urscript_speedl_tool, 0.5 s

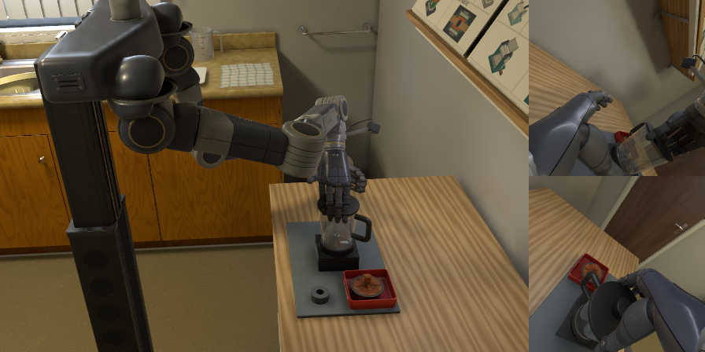R 159 751 1147, 0 100 0, -1 0 -100, 96, tips 15 -11 123, 21 105 125, 4 100 125, -13 98 122, -28 98 106. L 169 777 1303, -8 -1 -100, -100 0 8, 96, tips 15 25 116, 21 -119 116, 4 -119 117, -13 -120 114, -28 -116 93. Base. Camera 929, -2 50 87, 100 4 0

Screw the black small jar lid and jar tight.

speedl(in_tool([0.000, 0.002, 0.002, 0.00, 0.01, 0.04]), a=5) # right
rq_move(60) # right
set_thumb([-0.006, -0.053, -0.002]) # right
set_index([0.001, 0.032, -0.005]) # right
set_middle([0.000, 0.016, 0.002]) # right
set_ring([-0.001, 0.005, 0.000]) # right
set_little([0.000, 0.000, 0.000]) # right
speedl(in_tool([0.000, 0.000, 0.001, 0.00, 0.00, 0.00]), a=5) # left
rq_move(0) # left
set_thumb([0.000, 0.000, 0.000]) # left
set_index([0.000, 0.000, 0.000]) # left
set_middle([0.000, 0.000, 0.000]) # left
set_ring([0.000, 0.000, 0.000]) # left
set_little([0.000, 0.000, 0.000]) # left
set_base([0.000, 0.000, 0.000])
